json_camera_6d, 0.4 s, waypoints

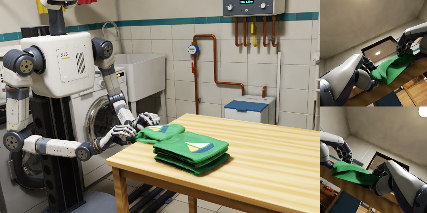R -107 133 1393, 96 23 -14, 17 -93 -32, 11, tips 17 40 120, 21 62 123, 4 69 124, -13 70 122, -28 72 109. L -37 99 1486, 56 42 -71, -7 88 47, 29, tips 16 -27 123, 21 -69 125, 4 -72 125, -12 -69 122, -28 -71 109. Base. Camera 1314, -7 -96 -28
{"right": {"position": [-0.107, 0.133, 1.393], "rotation": [0.204, -0.289, 0.935, 0.172, -0.930, -0.325], "gripper": 0.011, "thumb": [0.017, 0.040, 0.120], "index": [0.021, 0.062, 0.123], "middle": [0.004, 0.069, 0.124], "ring": [-0.013, 0.070, 0.122], "little": [-0.028, 0.072, 0.109]}, "left": {"position": [-0.037, 0.099, 1.486], "rotation": [-0.824, 0.214, -0.525, -0.069, 0.882, 0.466], "gripper": 0.029, "thumb": [0.016, -0.027, 0.123], "index": [0.021, -0.069, 0.125], "middle": [0.004, -0.072, 0.125], "ring": [-0.012, -0.069, 0.122], "little": [-0.028, -0.071, 0.109]}, "base": [0.000, 0.000, 0.000]}

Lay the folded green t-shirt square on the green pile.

{"right": {"position": [-0.104, 0.129, 1.390], "rotation": [0.204, -0.289, 0.935, 0.172, -0.930, -0.325], "gripper": 0.015, "thumb": [0.016, 0.033, 0.122], "index": [0.021, 0.061, 0.124], "middle": [0.004, 0.065, 0.125], "ring": [-0.013, 0.062, 0.122], "little": [-0.028, 0.064, 0.109]}, "left": {"position": [-0.035, 0.096, 1.483], "rotation": [-0.824, 0.214, -0.525, -0.068, 0.882, 0.466], "gripper": 0.021, "thumb": [0.015, -0.030, 0.123], "index": [0.021, -0.065, 0.124], "middle": [0.004, -0.068, 0.125], "ring": [-0.012, -0.064, 0.122], "little": [-0.027, -0.066, 0.109]}, "base": [0.000, 0.000, 0.000]}
